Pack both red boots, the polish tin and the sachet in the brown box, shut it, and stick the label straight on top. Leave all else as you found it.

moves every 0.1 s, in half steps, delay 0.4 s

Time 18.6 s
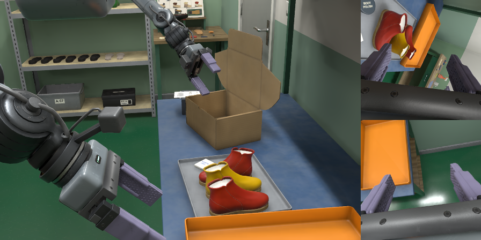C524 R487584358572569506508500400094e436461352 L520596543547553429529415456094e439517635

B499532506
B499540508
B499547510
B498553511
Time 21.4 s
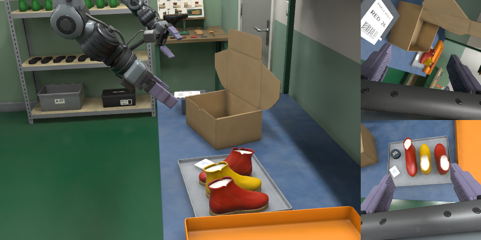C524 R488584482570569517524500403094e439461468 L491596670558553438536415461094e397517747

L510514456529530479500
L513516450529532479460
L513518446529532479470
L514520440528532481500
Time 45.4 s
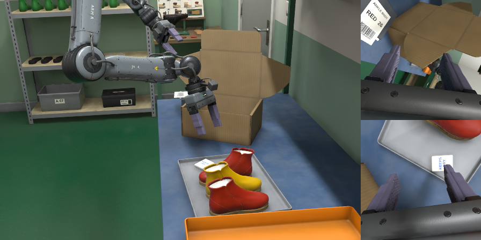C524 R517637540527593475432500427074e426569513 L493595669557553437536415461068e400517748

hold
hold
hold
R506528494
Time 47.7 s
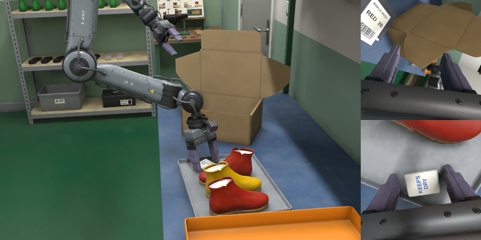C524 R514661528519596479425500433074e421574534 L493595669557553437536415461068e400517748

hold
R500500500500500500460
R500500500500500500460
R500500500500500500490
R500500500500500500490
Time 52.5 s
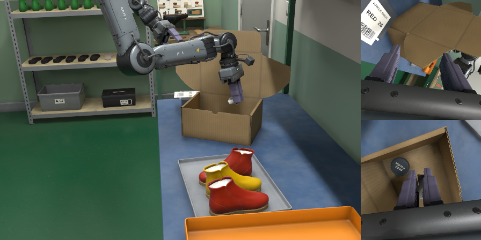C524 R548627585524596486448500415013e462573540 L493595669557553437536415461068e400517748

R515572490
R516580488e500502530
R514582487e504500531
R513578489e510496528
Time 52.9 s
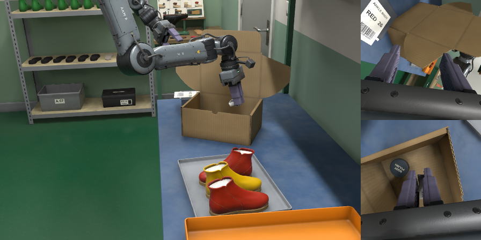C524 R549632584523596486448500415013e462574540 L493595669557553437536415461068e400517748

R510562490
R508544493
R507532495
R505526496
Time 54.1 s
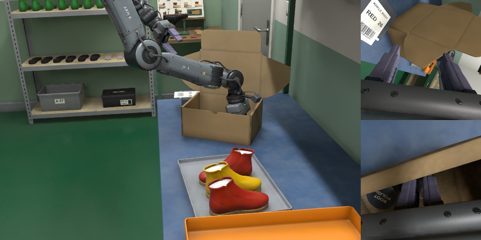C524 R554660580524596486448500415013e466572551 L493595669557553437536415461068e400517748

hold
hold
hold
hold
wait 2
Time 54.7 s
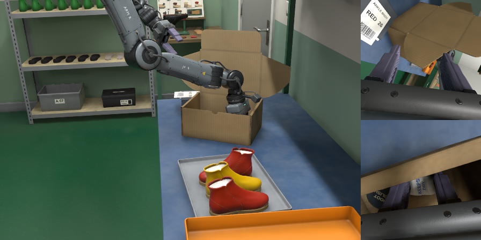C524 R554660580524596486448500415050e466572551 L493595669557553437536415461068e400517748

R495470504500500500510
R491436509498498499500
R494416515497494494500
R499408522494490490500
R509412525491484484500
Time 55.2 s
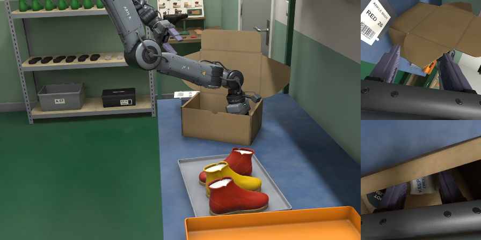C524 R554659580523596486448500415052e465573550 L493595669557553437536415461068e400517748

R519424524489480478500e526488455
R520440513488478476500e527486453
R515452501491478475500
R505464473493476476500
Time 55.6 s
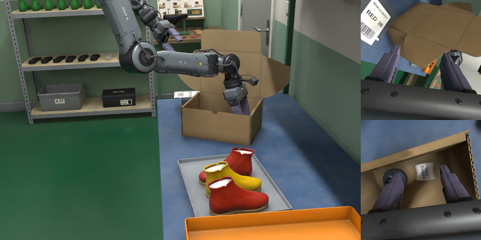C524 R553643583528595485451500413062e464573543 L493595669557553437536415461068e400517748

R496474448492476477500
R483486425493478483500
R475496410498480487500
R469504402500484491500e427478411
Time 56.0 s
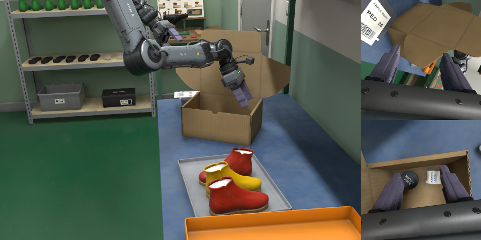C524 R557629586547586483466500406062e469570532 L493595669557553437536415461068e400517748

R469506402499486493500e428472419
R469508404500486496500
R469508404499486497500
R468508403499486497500
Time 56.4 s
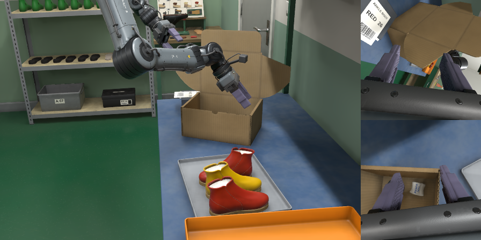C524 R553625571561578489482500402062e462565511 L493595669557553437536415461068e400517748

R468508403500486496500
R469508402500484496500
R470506403500482496500
R470506403500482496500
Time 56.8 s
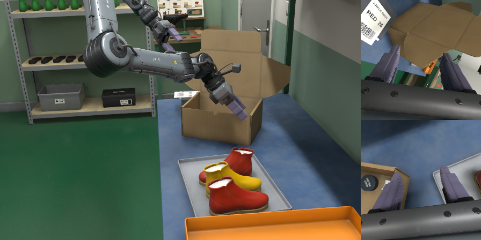C524 R546627550565576496493500400062e448557493 L493595669557553437536415461068e400517748

R470506407500482496500
R473506422500484496500
R481506442501488498500
R489504469
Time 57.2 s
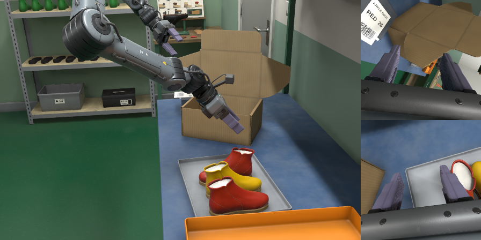C524 R539628528568574504506500400062e443540477 L493595669557553437536415461068e400517748

hold
R500500500
hold
R503504499
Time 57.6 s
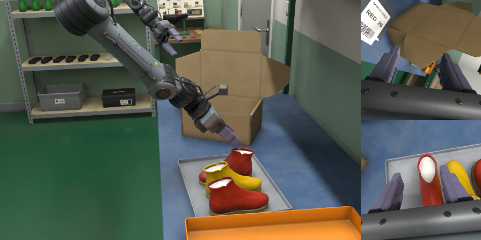C524 R533629511568572512518500402062e443525469 L493595669557553437536415461068e400517748

R507524499500502500500
R514544503
R520558506500502500500
R523562503
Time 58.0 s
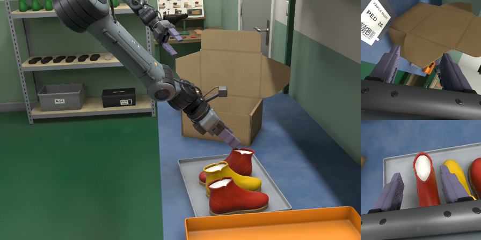C524 R533629510568572513518500402062e443524469 L493595669557553437536415461068e400517748

R519558503
R514546503
R512536504
R510528503
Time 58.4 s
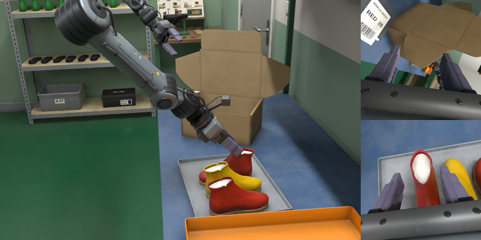C524 R536638510569572512517500401062e442534473 L493595669557553437536415461068e400517748

R506516501
hold
hold
hold
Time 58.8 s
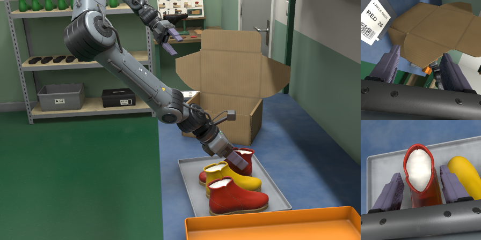C524 R540649511569572512517500401062e443544480 L493595669557553438536415461068e400517748

hold
R500500500500500500464
hold
hold
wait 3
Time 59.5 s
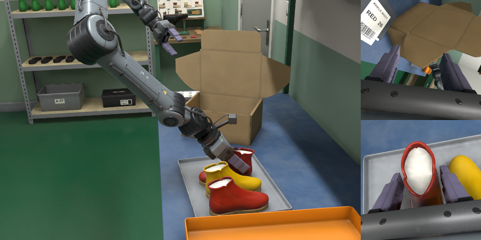C524 R540651511568572512517500401062e444546482 L493595669557553437536415461068e400517748

hold
hold
R500470500e491482486
R501438503500502500500
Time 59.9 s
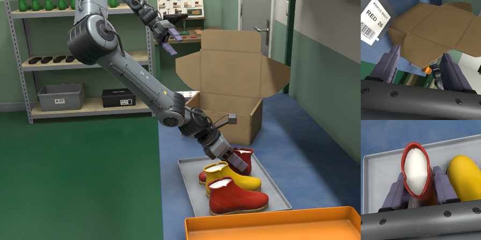C524 R540651511568572512517500401041e444546482 L493595669557553437536415461068e400517748

R502416513
R501410532501504498500
R501422557501506498500
R501442580501510498500
R501458591499512497500
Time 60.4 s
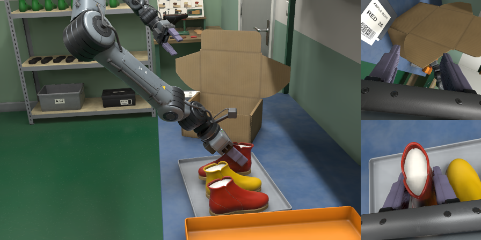C524 R540644511568572511516500401041e443542479 L493595669557553437536415461068e400517748

R500468598499512497500
R502472598501510498500
R503472597501510498500
R503474597500512500500
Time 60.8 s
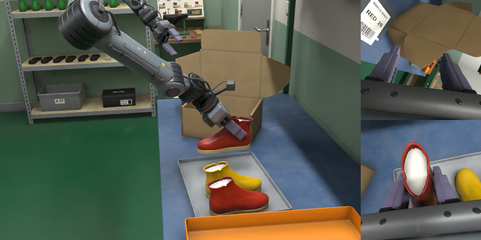C524 R540628523570571508511500401041e443536475 L493595669557553437536415461068e400517748

R502476598500512500500e514572576
R504478599500512500500
R504480599500512500500
R505482600500512500500e571544588
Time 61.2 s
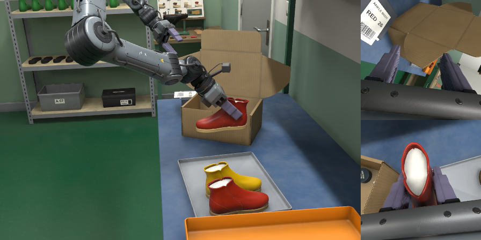C524 R541621544571570502503500400041e443549484 L493595669557553437536415461068e400517748

R505484600502512501500e602524586
R504486599501512503500e622504590
R505488593499512502500e624490600
R502494581499512502500e604482594
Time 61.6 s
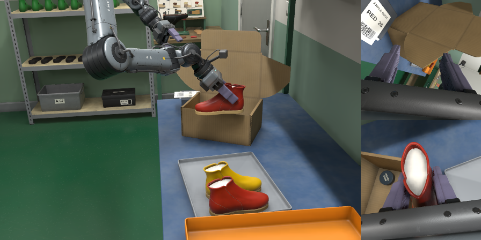C524 R541616566571570495493500400041e449563502 L493595669557553438536415461068e400517748

R502498569501510503500e597466574
R501500557501508503500e594452557
R505508546500508500500e556472548
R503522542500506500500e503504540
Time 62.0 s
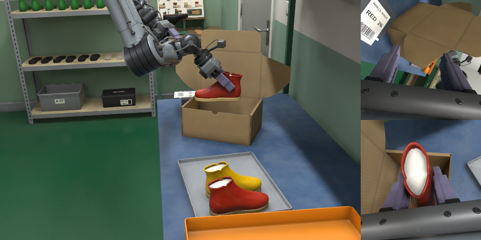C524 R542613588570571490485500401041e473565522 L493595669557553438536415461068e400517748

R495524531501504503500e484514526
R498512512
hold
hold
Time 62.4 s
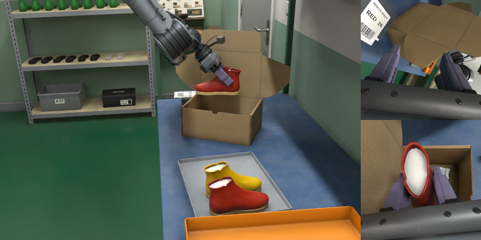C524 R543614601569571485478500402041e491558536 L493595669557553437536415461068e400517748

R497504501
R499528502e480514496
R500554500e458528498
R500572500
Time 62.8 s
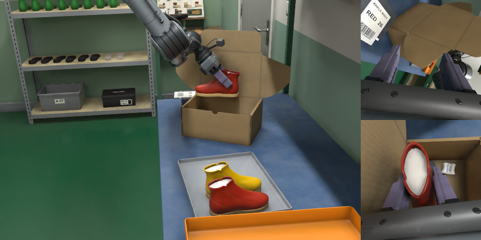C524 R543617605568572484477500403041e489560540 L493595669557553437536415461068e400517748

R499584502
R499586502
R499582502
R500566500
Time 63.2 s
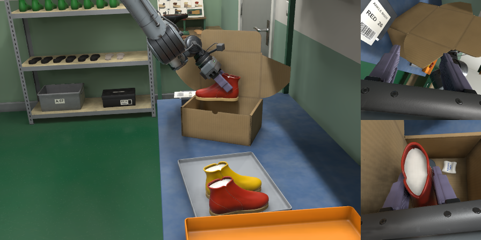C524 R543623606567572483476500403041e484564539 L493595669557553437536415461068e400517748

R498550499
R500536500
R500526500
R500514500
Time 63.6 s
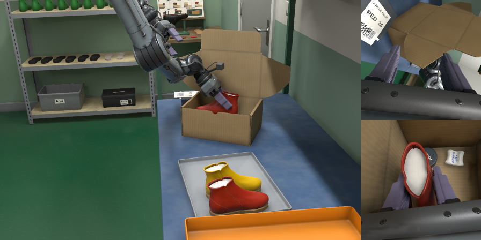C524 R543641606568572484476500403041e473570544 L493595669557553437536415461068e400517748

hold
R500500500
hold
R500500500500500500510
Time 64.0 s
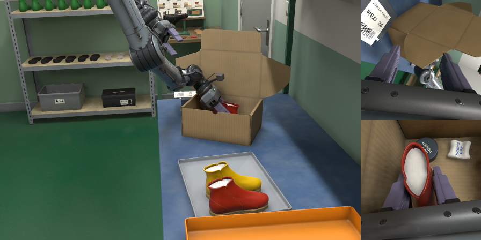C524 R543650606568572484477500403041e470571548 L493595669557553437536415461068e400517748

hold
hold
hold
hold
hold
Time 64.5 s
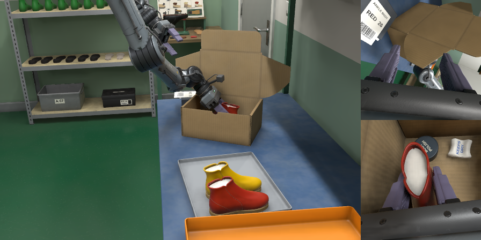C524 R543651606568572484477500403041e470571548 L493595669557553437536415461068e400517748

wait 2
R498468499498500499512
R496434500498498499500
R488412496500492500500
R476404494500484500500
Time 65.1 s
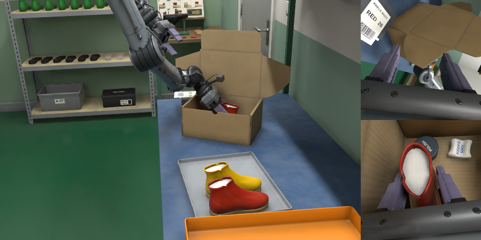C524 R543651606568572484477500403051e470571548 L493595669557553437536415461068e400517748

R457408491500476500500e535472430
R444416486500470500500e533466429
R436426475500466500500e531460421
R437436464498464499500e520458416
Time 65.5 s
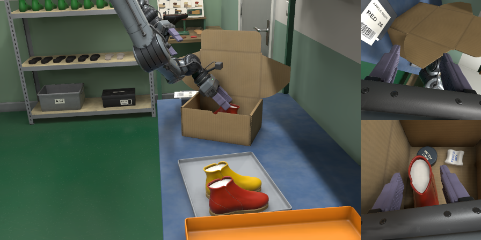C524 R541636606568572487481500402063e474569541 L493595669557553437536415461068e400517748

R443448445499468502500
R450460428501472503500
R464476410500478504500
R478492400499486506500
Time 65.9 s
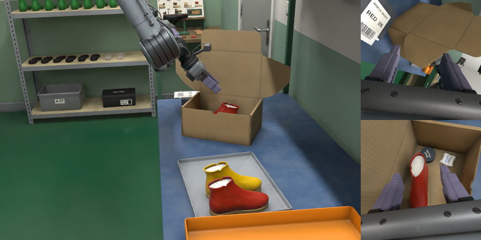C524 R528618602570572503505500400063e481562524 L493595669557553437536415461068e400517748

R489506397499492506500
R495514395499496506500
R502518394498500508500
R507522393497502510500
